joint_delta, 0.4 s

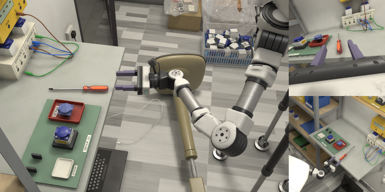R joints -49 68 124 126 41 -71 79, 731 -184 62, 96 -29 -1, -29 -96 0, 60. Torso joints 680. Base. Camera 883 662 1066, -18 -59 -79, -96 29 0

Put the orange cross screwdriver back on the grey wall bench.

done
